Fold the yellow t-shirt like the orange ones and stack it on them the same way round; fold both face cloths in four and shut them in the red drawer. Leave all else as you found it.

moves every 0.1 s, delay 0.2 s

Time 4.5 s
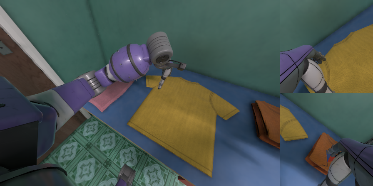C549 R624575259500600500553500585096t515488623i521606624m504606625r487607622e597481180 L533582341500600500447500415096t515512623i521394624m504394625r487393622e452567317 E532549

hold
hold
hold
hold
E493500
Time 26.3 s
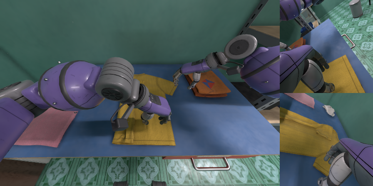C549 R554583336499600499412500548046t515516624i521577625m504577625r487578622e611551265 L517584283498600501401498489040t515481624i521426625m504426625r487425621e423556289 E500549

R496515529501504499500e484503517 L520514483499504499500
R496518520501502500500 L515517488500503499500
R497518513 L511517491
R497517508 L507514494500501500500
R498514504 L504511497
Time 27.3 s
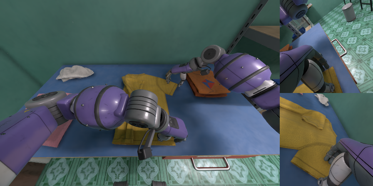C549 R551597351499600500415499552046t515516624i521577625m504577625r487578622e601557273 L528597274500600500400500496040t515481624i521426625m504426625r487425621e433566288 E500549

R500503500
hold
Lt501500500
Rm500501500
hold
Rt501503500i500499500m500499500r500496500 L499502500t501497500i500502500r500504500
R500502500t501512499i500494500m500497500r500494500 Lt501490498i500505499m500502499r500506500
R499502501t502524495i499487498m500493499 L498502500t502480496i500510498m500505499
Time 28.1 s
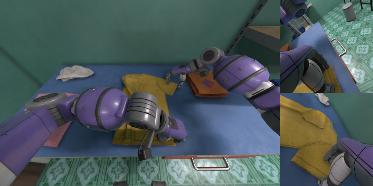C549 R551598351499600500415499552046t515516624i521577625m504577625r487578622e601557273 L528598274500600500400500496040t515481624i521426625m504426625r487425621e433566288 E500549

Rt503535488i499479495m500489497r500496500 Lt503471491i499516496m500509498r500503500
Rt503530488i499480494m500488497r500495500 L498501500t503471489i499517495m500510498r500503500
R499500501t501513496i500489498m500491499r500493500 Lt501483494i500512497m500509499r500505500
Rt500500502i500496500m500496501r500493500 L498500500t500494499i500507499r500506500
R498500501t499495503i500497500r500494500 Lt500499501i500506500r500505500
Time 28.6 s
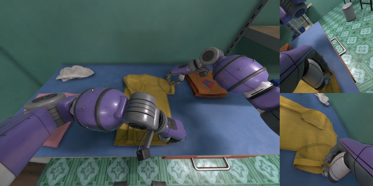C549 R551598352499600500415499552000t517548617i520561623m504563622r487568622e601558273 L527598274500600500400500496001t517454618i520439623m504437623r487434621e432566288 E500549

Rt499495503m500500501 L499500500t500501501i500505499m500501500
R499500501t499491504i500501501m500502501r500501500 L499500500t499506502i500501500m500499501r500499500
R499500501t499488504i501504502m500503502 L498500500t499511504i500498501m500498502
Rt499488504i501506502r500503500 L498500500t499513504i500496502m500497502r500498500
R499501500t500494502m500503501r500498500 Lt499506502i500497501r500502500
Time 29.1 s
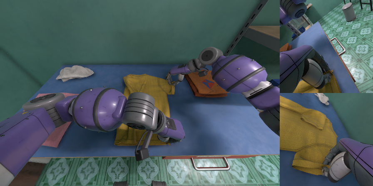C549 R551598352499600500415499553009t516538622i520560624m504563624r487564622e600558274 L527598274500600500400500496007t516461622i521440624m504438624r487437621e431566288 E500549

R498501501t500504499i500500501m500501500r500495500 L498501501t500497500i500502500m500501500r500505500
Rt501514496i500494498m500497499 Lt501489497i500507498m500503499
Rt503525491i499488496m500494498 L498501501t502482493i500511496m500505498
R499501500t504531485i499483493m500491497 L499501500t502478491i500513495m500507498r500502500
Rt504527485i499483493m500491497r500499500 Lt504471484i499517492m501509496
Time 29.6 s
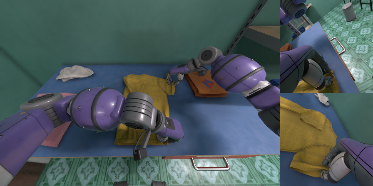C549 R550598352499600500415499552004t516541621i521559624m504562624r487560622e600558274 L526598274500600500400500496004t516459622i521442624m504439624r487441622e430566287 E500549

Rt505527484i500481492m500493497r500498500 Lt504470483i499519492m501508497
R500501501i500480491m501493497r500497500 Lt504470482i499521491m500508497r500502500
Rt505526484i498479491m501492497 Lt504470482m500508497r500502500
Rr500498500 Lm500510496r500503500
Rt504526484m500491497r500498500 Lt505472483i492515493m501511496r500503500
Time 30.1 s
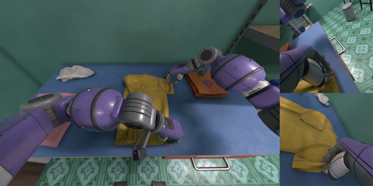C549 R550598352499600500415499553000t517549619i526558624m504557623r487557622e600558274 L526598274500600500400500496000t516453620i528446623m504442624r487443622e430566287 E500549

hold
Lm501512495
Rt504526484m501491496r500499500 Lt505471482i491515493r500502500
hold
Ri492481491 Li491516492
Rt504527483i492480491m500490496 Li492517492m501513495
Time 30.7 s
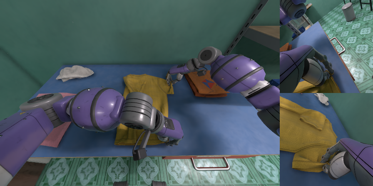C549 R550598352499600500415499553000t517549620i528557624m505557624r487554622e600558274 L526598274500600500400500496000t515451620i527447624m504442624r487447622e430566287 E500549

Li493518491
Rr500499500 Li496521490
Ri496477489 Li498522489
Rt506527483
R500499500500500499500 Lt508471482
R499491500500501496500 L499499500500500498500
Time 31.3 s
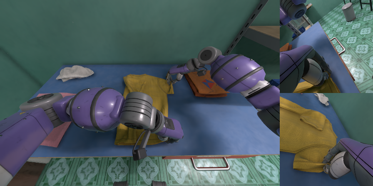C549 R550598352499600500415499552000t514550620i523558625m503557624r487553622e600558275 L526598274500600500400500496000t512451620i522445625m504441625r487447622e430566287 E500549

R497482500500501494500m501489495r500499500 L499497500500500497500
R494477500500500493500 L498495500500500496500r500501500
R491477500500500493500 L498494500500500496500
R489480500500500494500 L497494500500500496500m500515493
R487480500500500494500 L497495500500500496500
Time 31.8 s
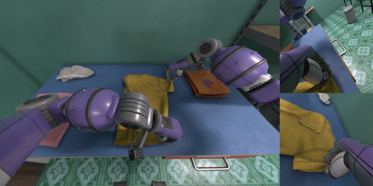C549 R547588352510599500416509553000t514550620i523558625m503557624r487553622e598553278 L525596274506600500400506496000t512451620i522445625m504440626r487448622e427566286 E500549

R485481500500500493500 L497495500500500496500m501515493
R483481500500500493500 L496495500500500497500
R480482500500499493500e486485514 L495495500500500497500
R478484500500500493500 L496495500500500496500
R477486500500500494500 L495496500500500496500
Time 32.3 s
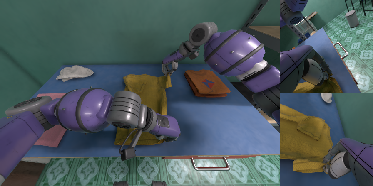C549 R539578352523597500417519553000t514550620i523558625m503557624r487552622e592547284 L523593274513599500401513496000t512451620i522445625m503441626r487448622e422566284 E500549

R477488500500500494500 L495497500500500496500
R475490500500500493500t506527483 L495497500500500496500
R474492500500500493500 L494497500500500497500
R474493500500500494500 L494498500500500497500
R473495500500500494500 L495498500500500496500
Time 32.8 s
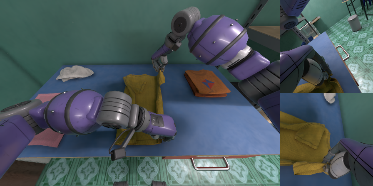C549 R526573352534594500420529553000t514550620i523558625m503557624r487552622e582542292 L521591274519598500402519496000t512451620i522445625m503441626r487448622e416567281 E500549

R473498500500500493500 L494499500500500496500
R474500500500500493500 L494500500500500496500
R473502500500500493500 L494500501500500496500
R475504500500500494500 L495500501500500496500
R475507500501499494500 L495501500499500496500
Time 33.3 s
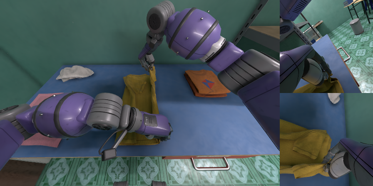C549 R514572352544590500424538553000t514550620i523558625m503557624r487552622e567538297 L518591274525597500403525496000t512451620i522445625m503441626r487448622e410567276 E500549

R476509500501500494500 L495502500499500497500
R477511500500500493500e472495504 L495502500500500497500
R479512500500500493500 L495503500500500496500e490498492
R481514500500500493500 L495503500500500496500
R482515500501500494500 L496503500500500496500
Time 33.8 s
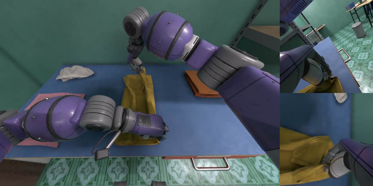C549 R502577352555583500429547553000t514550620i523558625m503557624r487552622e552536299 L516591274532595500405532496000t512451620i522445625m503441626r487448622e405566271 E500549

R485517500501500494500 L497505500500500496500
R487519500500499493500 L497505500500500496500
R489520500500499493500e478501498 L497505500500500497500
R491521500500500494500e481500497 L498505500500500497500
R494521500500500494500t506527483e481502497 L499506500500500496500
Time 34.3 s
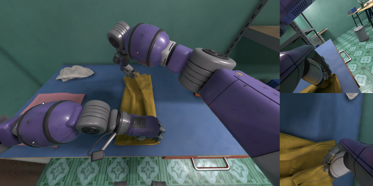C549 R494587352566575500436556553000t514550620i523558625m503557624r487552622e539537299 L514594274539592500408539496000t512451620i522445625m503441626r487448622e400567267 E500549

R497519500500500494500 L499505500
R499511500 L499503500500500498500
hold
R500500500
hold
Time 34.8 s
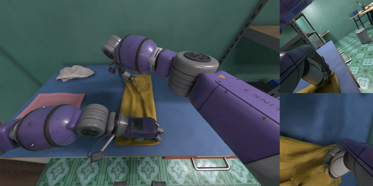C549 R493593353571571500440560553000t514551620i523558625m503557624r487552622e533539297 L514595274542591500409542497000t512451620i522445625m503441626r487448622e399567264 E500549

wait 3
R499500500t506526483
R498500500t504517490i497482492m502492496r500502500 L498500500t507481490i498515493m501511495r500498500
R497499500t502499500i497492497m501498499r500505500 L495500500t505499500i499505498m501505498r500495500
R497499500t501480504i498505500m501507501r500508499 L494500500t504518504i499492501m501496500r500489500
R496499500t500483505i498501500m500502501r500505500 L494500500t504515504i500496500m501501499r500495500
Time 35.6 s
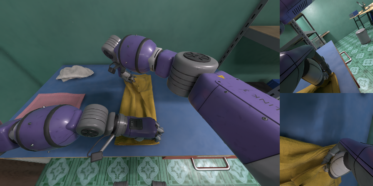C549 R492593353570571500440560553000t515550620i523558625m504557624r487555622e532539297 L513595274542591500409542496000t511451620i521445625m503440626r487446622e398566264 E500549

R496499500t501479504i499507501m500507501r500508500 L492500500500500502500t505519503i500491500m501495499r500492500
R494498500t500492501i500503500m500502500r500504500 L489500500500500504500t501507501i500497500m500499500r500498500
R491496499500500501500t500493500i500507500m500507500r500508500 L486499500500500506500t500507500i500493500m500493500r500493500
R488494499500500502500t500501500i500501500m500501500r500502500 L484498500500500507500t499501500i500498501m500497501r500497500
R487491499500500505500t500496500i500506500m500506500r500506500 L482498500500500508500t499506500i500493500m500492500r500492500
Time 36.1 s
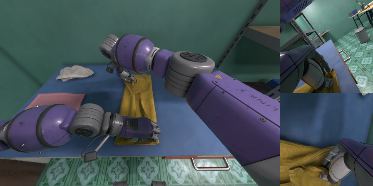C549 R490592352570571500440560553020t515528625i521564625m504564625r487564621e529538296 L509595274539592500408539496019t516471625i521436625m504437625r487437622e394563262 E500549

R487488498500500508500t500499500i500502500m500502500r500502500 L481497501500500509500t500502500i500498500m500498500r500498500
R490485497500500511500t500493500i500507500m500507500r500507500e514491505 L483494502500500510500t500505500i500495500m500495500r500495500
R493483496500500512500t500498500i500501500m500501500r500501500e521488506 L487490504500500510500t500502500i500498500m500498500r500499500
R497480495500500512500t500495500i500505500m500505500r500505500e525486506 L490485506499500509500t500504500i500496500m500496500r500496500
R500479494500500511500e527485505 L493483507499500509500
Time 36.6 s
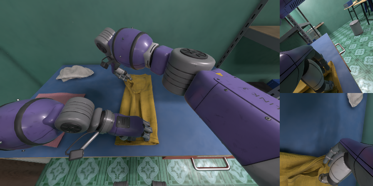C549 R483585351559581500431550553033t515523625i521571625m504571625r487572621e532534298 L498593275522598500403522496033t515477624i521429625m504429625r487429622e391556263 E500549

R501486496500500507500 L496489504500500506500
L499496502
hold
hold
hold
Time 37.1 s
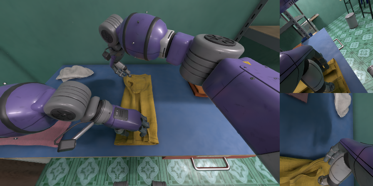C549 R483580349550587500426542553039t515520625i521574625m504575625r487575621e540530299 L496588277514599500401514496038t515479624i521427625m504427625r487426622e393552267 E500549

hold
R505499497500501502500
R511498493501503504500t500499500
R520497489502504507500
R524496485502505509500
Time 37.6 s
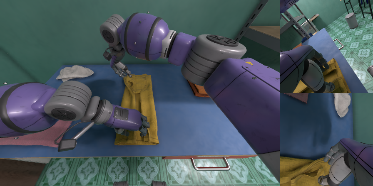C549 R485579347546589500426539555040t515519625i521575625m504575625r487575621e544531299 L496588277514599500401514496038t515479624i521427625m504427625r487426622e393552267 E500549

R530496480502507511500
R533497477502508512500t500499500i500501500m500501500r500501500
R534498476502508513500e559509485
R534500474502508513500e556509481
R533501475501510511500
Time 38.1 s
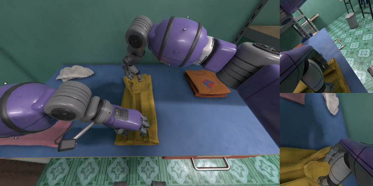C549 R499578338528596500427521565041t515518625i521575625m504575625r487576621e573535296 L496588277514599500401514496038t515479624i521427625m504427625r487426622e393552267 E500549

R532504474501511510500
R531505475501511510500 L500499500
R530508475500510509500
R528508477500510508500
R524509479500509507500
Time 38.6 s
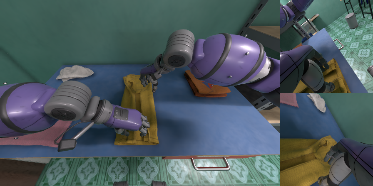C549 R515580324509600500438506578042t515518625i521575625m504576625r487576621e597541282 L496588277514599500401514496038t515479624i521427625m504427625r487426622e393552267 E500549

R517507484500506506500
R512506489500504504500
R507503495
R502501498500501500500
R500500500
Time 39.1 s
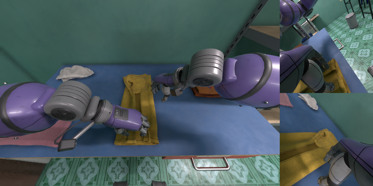C549 R524583316500600500447500585042t515518625i521575625m504576625r487576621e608544271 L496588277514599500401514496038t515479624i521427625m504427625r487426622e393552267 E500549

hold
hold
L500500501 B499500500
L500500503 B497500500
L500500505 B495500500
L501500506 B494501500
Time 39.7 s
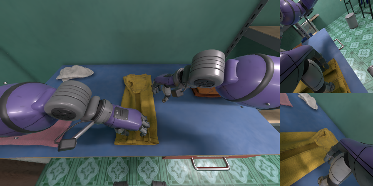C549 R524583316500600500447500585042t515518625i521575625m504576625r487576621e608544271 L496588278514599500401514496038t515479624i521427625m504427625r487426622e393552267 E500549

L501500508 B492501500
L501500510 B491501500
L501500511 B489501500
L501500512 B488501500
L501500514 B486501500
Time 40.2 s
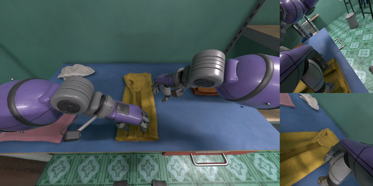C549 R524583316500600500447500585042t515518625i521575625m504576625r487576621e608544272 L497588283514599500401514496038t515479624i521427625m504427625r487426622e394552269 E500549

L501500514 B485501500
L502500515 B484501500
L502500516 B484502500
L502500517 B484502500
L501500517e504497506 B484502500
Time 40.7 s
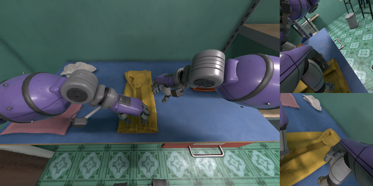C549 R524583316500600500447500585042t515518625i521575625m504576625r487576621e608544272 L497588291514599500401514496038t515479624i521427625m504427625r487426622e396553272 E500549

L501500517 B484501500
L501500517 B483501500
L501500515 B484501500
L502500515 B485502500
L502500515 B486502500
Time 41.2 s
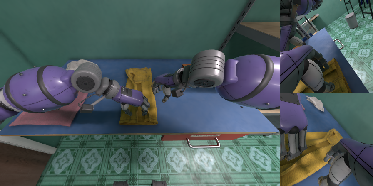C549 R524583316500600500447500585042t515518625i521575625m504576625r487576621e608544271 L498588299514599500401514496038t515479624i521427625m504427625r487426622e399552274 E500549

L501500514 B487501500
L501500512 B488501500
L501500511 B489501500
L500500509 B491501500
L500500508 B492500500
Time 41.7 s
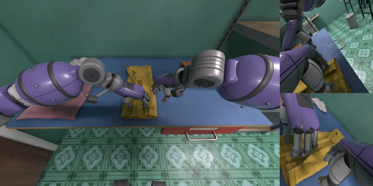C549 R524583316500600500447500585042t515518625i521575625m504576625r487576621e608544271 L499588306514599500401514496038t515479624i521427625m504427625r487426622e402553277 E500549

L501500506 B494500500
L501500504 B496500500
B498501500
L500500502
hold
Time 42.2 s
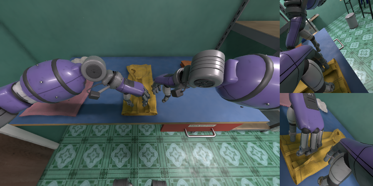C549 R524583316500600500447500585042t515518625i521575625m504576625r487576621e608544271 L499588309514599500401514496038t515479624i521427625m504427625r487426622e403553278 E500549

hold
hold
hold
R499500499 L499500500500498500500
R499501498 L497500500500495501500t500501500
R499502496500501500500 L496500499499492501500
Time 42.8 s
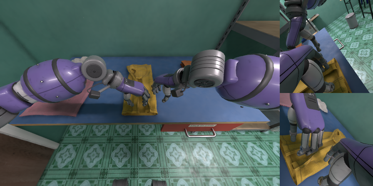C549 R524583316500600500447500585042t515518625i521575625m504576625r487576621e608544271 L499588309514599500401514495038t515479624i521427625m504427625r487426622e403553278 E500549

R498502495 L495500499499490501500i500499500m500499500r500499500
R498502494500502500500 L494500498499488502500
R497503493 L492500499499487503500t500501500m500499500
R497504493500502500500 L493500499499486502500
R496504494t500499500r500501500 L493500499499485502500t500501500m500499500
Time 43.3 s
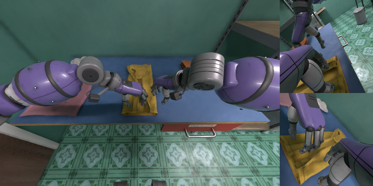C549 R523584314500600500449500586042t515518625i521575625m504576625r487576621e608545271 L496588308511599501403511479039t515480624i521426625m504426625r487425622e400551275 E500549

R496503494500502500500 L493500498499485502500
R497503494 L494500498499486503500t500501500i500499500r500499500
R497504495500501500500 L494500499499486503500
R496504496500502500500i500501500m500501500 L495501499499486502500t500501500i500499500m500499500
R496504495 L495501499499485502500
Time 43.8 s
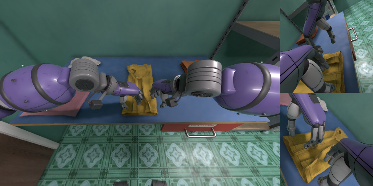C549 R521587310500600500451499587043t515518625i521575625m504576625r487577621e607546272 L492588308506600501413505451041t515481624i521425625m504425625r487425622e398551273 E500549

R496504495500502500500 L495501498499485503500t500501500i500499500r500499500
R496505496 L496500499499486503500
R496505497499501500500 L496501499499486502500e502499503
R496505497500502500500 L495502499500486502500
R495505496500502500500 L496502498500486501500
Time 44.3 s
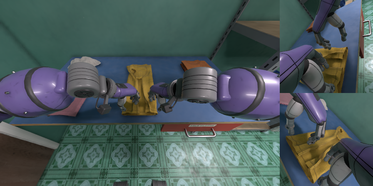C549 R519589308500600500454500589044t515518625i521576625m504576625r487577621e605549273 L489589307501600500429501430043t515482624i521424625m504424625r487424622e398551274 E500549

R495505496 L496504498500485501500
R495505497500501500500 L497506499500486500500
R495505498500502500500 L497507499500487500500
R496505498 L498507498500489500500
R498504499 L499505499500492500500
